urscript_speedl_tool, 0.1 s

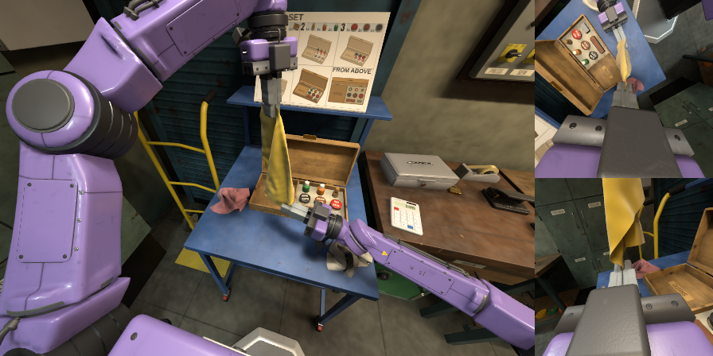R 54 425 321, -91 -7 42, 42 0 91, 5. L 11 162 382, 7 99 -12, -87 0 -50, 2. Base. Camera 1411, 0 69 72, 100 0 0

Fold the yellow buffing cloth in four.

speedl(in_tool([0.016, -0.001, -0.006, 0.00, -0.14, -0.01]), a=5) # right
rq_move(255) # right
speedl(in_tool([-0.012, 0.016, 0.009, 0.01, 0.00, -0.09]), a=5) # left
rq_move(255) # left
set_base([0.000, 0.000, 0.00])
